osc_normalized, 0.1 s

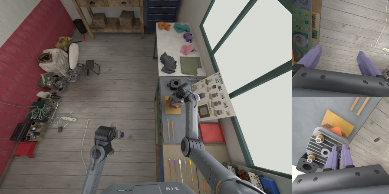R 518 -264 228, 0 0 -100, -62 78 0, 12. L 250 200 288, 0 0 -100, 0 100 0, 94. Base. Head -2 66. Camera 219 -2 1008, 40 -1 -92, -3 -100 0

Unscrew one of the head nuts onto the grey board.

[0.000, 0.000, 0.000, 0.001, 0.001, 0.335, 0.99, 0.000, 0.000, 0.000, 0.000, 0.000, 0.000, -1.00, 0.000, 0.000, 0.000, 0.000, 0.000]
